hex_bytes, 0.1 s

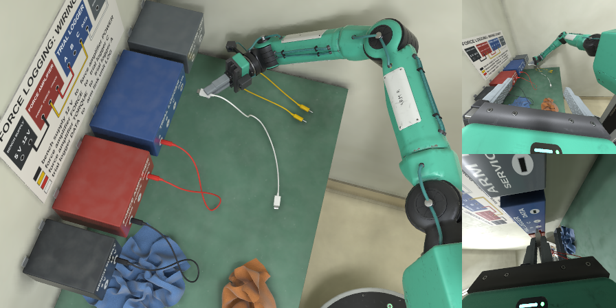R -61 1230 764, -80 2 -60, 0 100 4, 9. L 0 919 -27, 9 24 97, 93 33 -17, 110. Camera 2266, 0 90 43, 100 0 0

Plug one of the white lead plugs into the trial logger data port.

8048017FB800800800FFF7FE7FB805800800800000
